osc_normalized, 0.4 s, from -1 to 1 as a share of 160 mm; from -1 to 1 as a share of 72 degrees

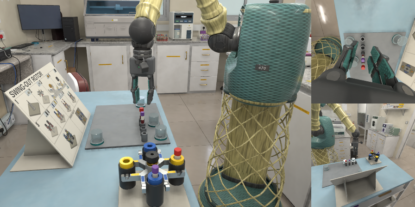R 689 -373 185, 1 0 -100, 26 -97 0, 37. Camera 1387 5 475, -84 -40 -37, -43 90 1

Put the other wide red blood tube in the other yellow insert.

[-0.457, -0.292, -0.162, 0.000, 0.000, 0.000, 0.34]
